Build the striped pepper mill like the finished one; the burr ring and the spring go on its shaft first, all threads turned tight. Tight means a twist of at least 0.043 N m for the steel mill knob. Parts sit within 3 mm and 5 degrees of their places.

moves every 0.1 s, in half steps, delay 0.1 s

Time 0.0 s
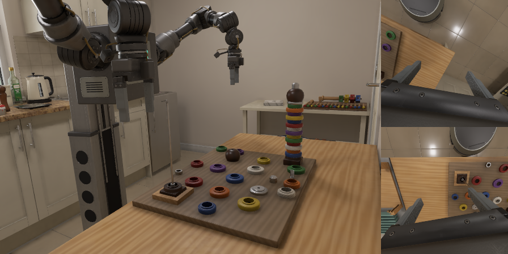C512 R469526412500600500532500595110e414427401 L555525600500600500532500595110e523438650

hold
B500500495
B500500482
B500500464
R496500498 L500498496 B500500447
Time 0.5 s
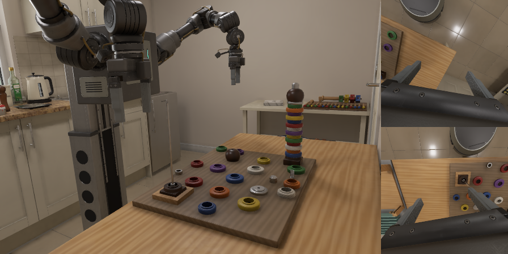C512 R465526411500600500535500594110e412427401 L556525596500600500535500594110e525438648

B500500436
L499498494 B500500430
R497500499 B500500431
B500500437
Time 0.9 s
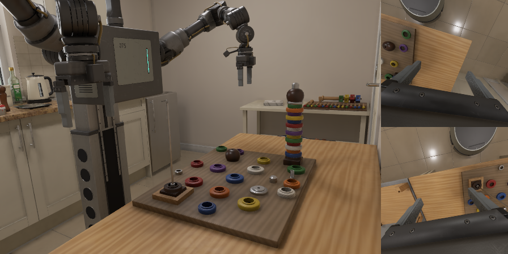C512 R439526404500600500551500586110e388427404 L563525569500600500551500586110e541438628

B500500449
B500500464
R503500501 L502500503 B500500482
hold
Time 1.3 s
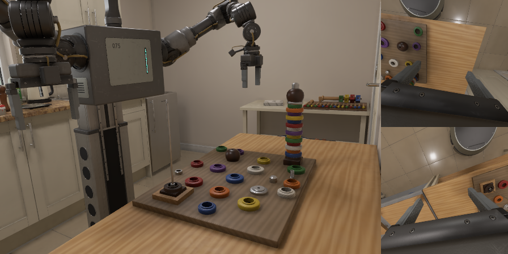C512 R420526403500600500562500578110e366427410 L565525549500600500562500578110e552438608

R506500501 L501502506
R504498502
hold
L499498498
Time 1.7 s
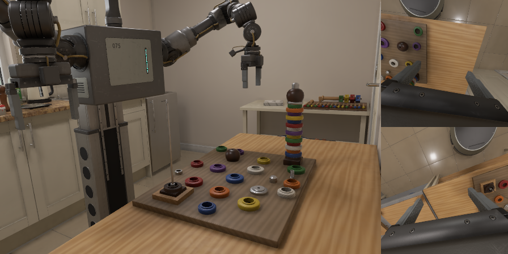C512 R421526403500600500562500578110e366427411 L565525550500600500562500578110e552438608

hold
hold
hold
hold
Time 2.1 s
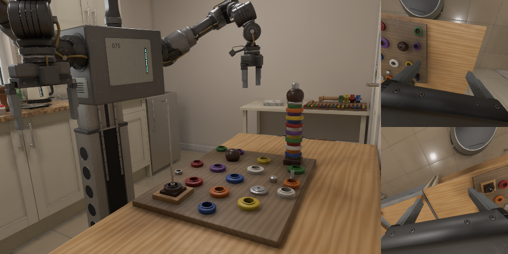C512 R421526403500600500562500578110e366427411 L565525550500600500562500578110e552438608

hold
L502498503500502500500
L504494507499504498500
L507492512499504498500
L511490517498506497500e488492519
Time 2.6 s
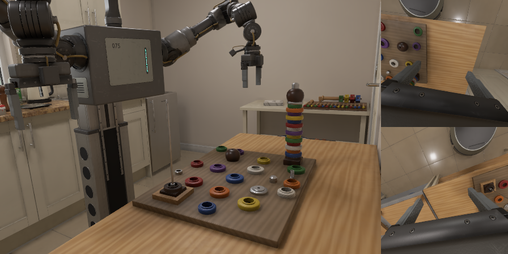C512 R421526403500600500562500578110e366427411 L566525551500600500563500578110e552438609

L514488522498508497500e486490523
L516484526495512496500e483488529
L516482530495514496500e482490535
L518482533495514496500e479492539
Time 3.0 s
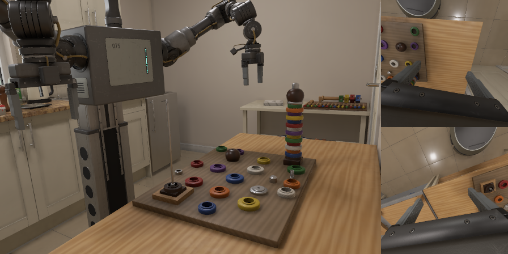C512 R421526403500600500562500578110e366427411 L568522554502600498567500574110e550436613

L519482538494516494500e476494541
L520480540494518494500e475496546
L519480542493522493500e472498550
L518482545493524493500e470502554
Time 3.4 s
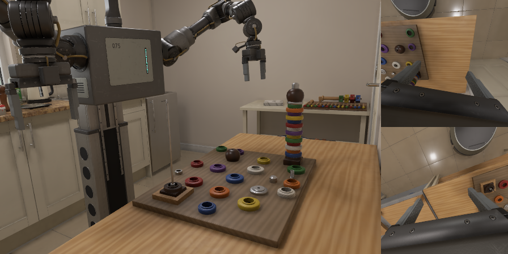C512 R421526403500600500562500578110e366427411 L572519561505600493575500566110e545435622

L515484547492526491500e467504558
L512486546492526491500e467510558
L511490545490530492500e466514559
L510494543489532490500e466522559
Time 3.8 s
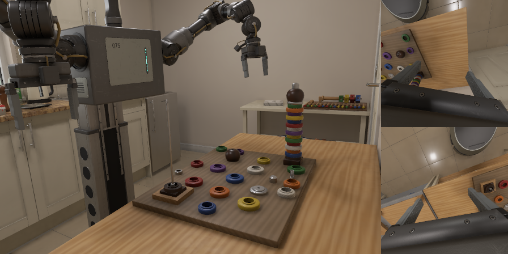C512 R421526403500600500562500578110e366427411 L575515570509599487585499552110e539436633

L509498541489534490500e467528560
L506502536486538490500e469534559
L504506530485540488500e471540556
L502510522484544486500e473546552
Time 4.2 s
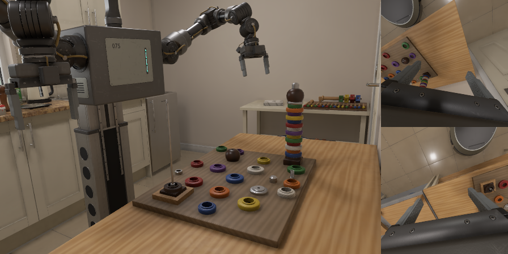C512 R421526403500600500562500578110e366427411 L577515579511596476595497531110e532441645

L499514514485546483500e479552546
L499516506484548482500e483556541
L497518495483550480500e488564538
L496520486484554477500e495564529
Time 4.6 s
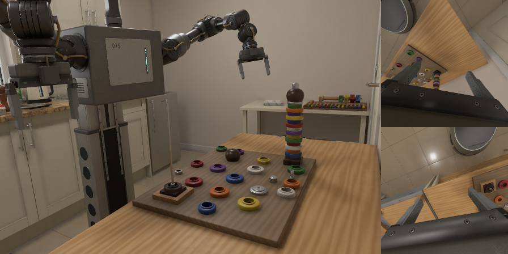C512 R421526403500600500562500578110e366427411 L577517582511592462599488501110e528452655

L497520476483556476500e499564522
L497518464482558471500e506564513
L496516455481560469500e511566507
L494512448482560467500e515560502
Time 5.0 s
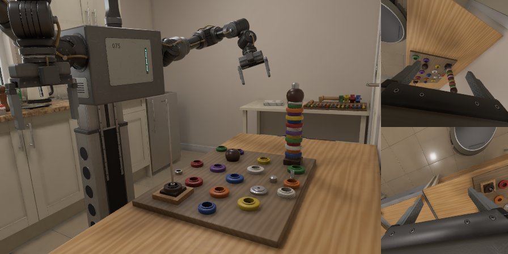C512 R421526403500600500562500578110e366427411 L576521578509585447590471467110e527464660

L494510440482560464500e522556494
L492504434483562461500e529552487
L492500430484562458500e533546477
L491494428484562456500e535538473
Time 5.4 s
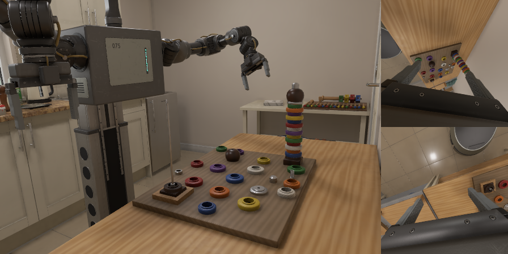C512 R421526403500600500562500578110e366427411 L575523566503576435560446441110e532476659

L490490426483562454500e536532471
L487484426485560453500e537526468
L485482427487558452500e537518465
Re503500501 L485478430486556450500e536502464
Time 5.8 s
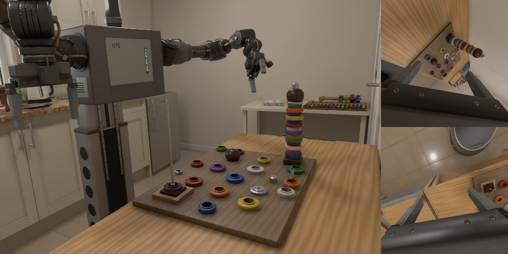C512 R421526403500600500562500578110e366427411 L573521552496568427512428432110e539483653

L486476431487556449500e533494463
L486472438489554448500e532488464
L485470441490552450500e531480462
L485472446491550451500e529476463
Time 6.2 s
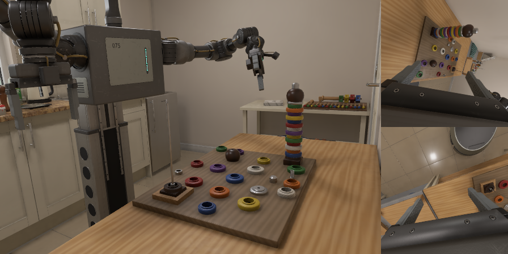C512 R421526403500600500562500578110e366427411 L570517538490565424463427443110e546482645

L487472452491548451500e524474462
L488472458492544453500e521474469
L489472462493542455500e518470472
L489472467497538457500e516464473
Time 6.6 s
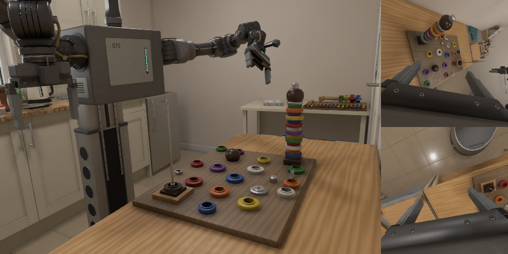C512 R421526403500600500562500578110e366427411 L567511529487564424425443465110e551477638

L490474473496536460500e511464472
L492474476497532462500e508464479
L495478480497530464500e506468482
L497480483499526468500e504466483
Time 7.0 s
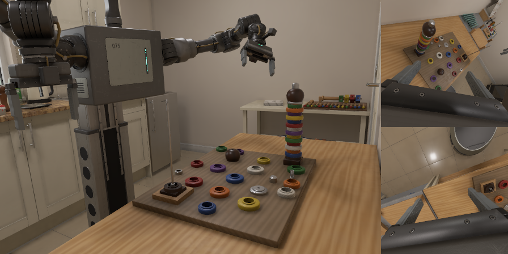C512 R421526403500600500562500578110e366427411 L566506523486566426406467488110e553471633

L497482488498524471500e501468486
L498482489499520475500e500472488
L497484492500518477500e499474491
L499488494500514481500e499478491
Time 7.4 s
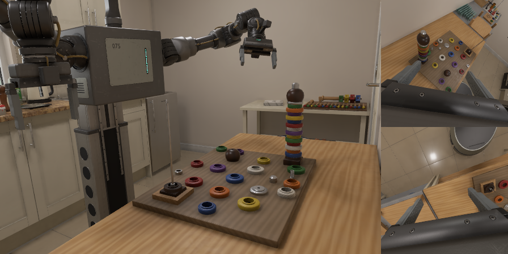C512 R421526403500600500562500578110e366427411 L565502520488568428401487505110e554464630

L500490496501512486500e499480494
L501494497501508490500
L502494499500506493500
L500498500
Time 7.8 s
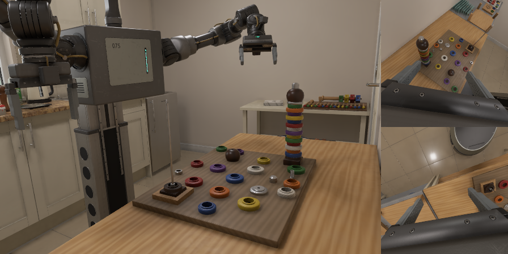C512 R421526403500600500562500578110e366427411 L565500519489569429401498513110e554460628

hold
hold
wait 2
R499500498500498500500
R496498498499496498500
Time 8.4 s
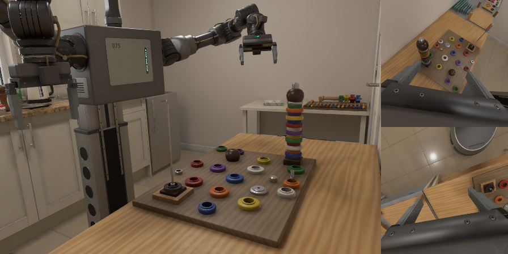C512 R421526403500600500562500578110e366427411 L565500519489569429401499515110e554460628

R492496495501494497500
R490496495500490496500
R488496491499486494500e473502510
R485496491497482492500e468502513
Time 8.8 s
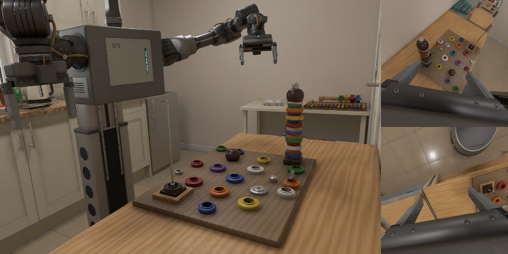C512 R419526402502600500558499582110e363428411 L565500519489569429401499515110e554460628

R484494489497478492500e461506513
R482494490498474489500e454514512
R479496489497470488500e450518514
R480498491496468486500e447520516
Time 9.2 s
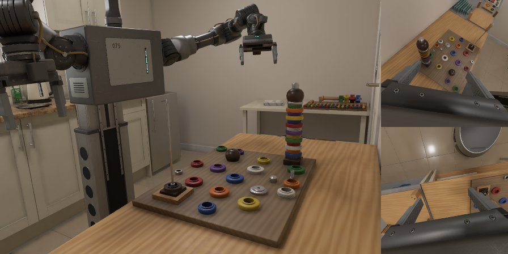C512 R416525400509600499544497590110e355430414 L565500519489569429401499515110e554460628

R480500491496464486500e446526515
R484502493495460484500e445532513
R487506494492456484500e442538512
R491508496490452480500
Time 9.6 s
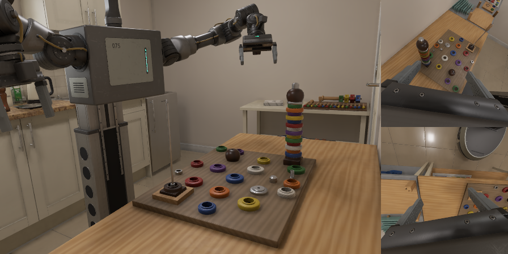C512 R413525398519598500520496598110e344435417 L565500519489569429401499515110e554460628

R496512500490448480500
R501512502487444480500
R508516505484440477500e457560506
R516516507481438474500e457570503
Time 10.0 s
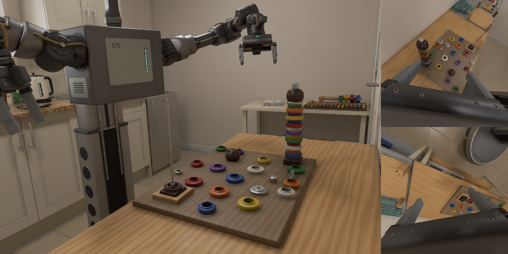C512 R412527398532595502483504599110e334444419 L565500519489569429401499515110e554460628

R525518510479434473500e463576497
R531516512474432474500e475572494
R540516515472430473500e484572489
R547512518469430472500e493570485
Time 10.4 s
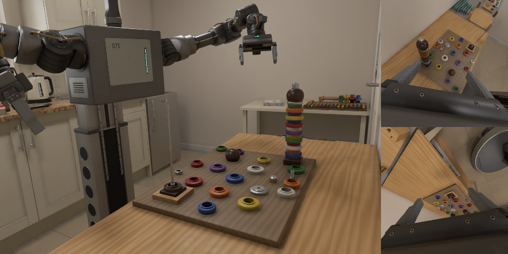C512 R417531400548588506445524580110e327458419 L565500519489569429401499515110e554460628

R552510520466428472500e500568481
R556506519462426472500e511560477
R560504522459426471500e516558473 L500500500
R563498522456426471500e524552471
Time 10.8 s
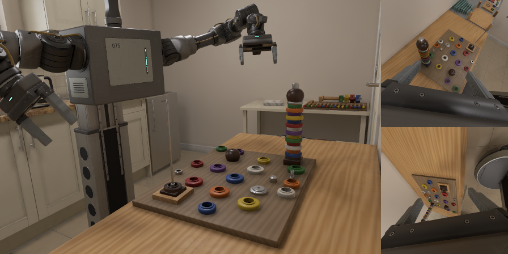C512 R427532404559580513422551537110e326471415 L565500519489569429401499514110e554460628

R564494524453428470500e527544472
R562490525452430471500e530532469
R559488527450432472500e536524471
R558486525450432472500e539518469
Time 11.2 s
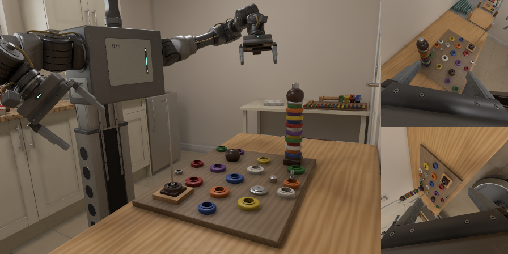C512 R440531409566573520430569480110e332480409 L565500519489569429401499514110e554460628

R554484523448434473500
R551482522449438475500
R546480521449440475500e538498474 Le498500501
R542482519451444478500e536492478
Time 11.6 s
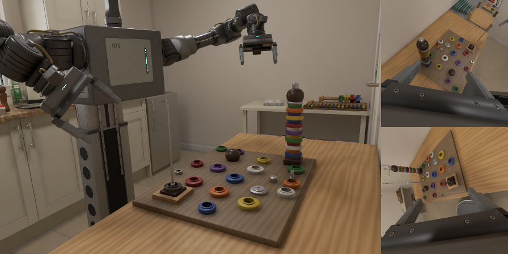C512 R450528414568569525462563432110e340483403 L565500519489569429401499514110e554460628

R537480515452448480500e533484482
R531482516453452482500e530482484
R529480513456456482500e529480487
R523484511460460485500e526480489
